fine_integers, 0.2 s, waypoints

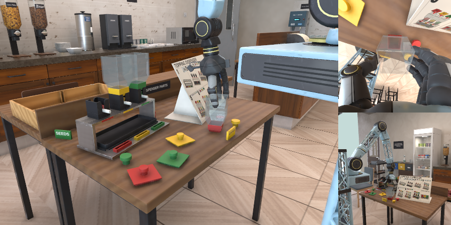R 469 -32 139, -14 -11 -98, 56 -83 2, 74, tips 0 -49 175, 30 48 178, 0 48 178, -30 48 178. Base. Camera -181 686 409, 76 -56 -33, -59 -80 -1
46891,-3224,13910,29306,8959,-2515,7373,0,-4898,17522,3034,4818,17785,0,4805,17798,-3034,4796,17791,0,0,0

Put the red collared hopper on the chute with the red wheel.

46974,-2747,15077,29277,9159,-2465,5869,0,-2096,17022,3034,3270,17585,0,3256,17597,-3034,3149,17589,1,0,-1
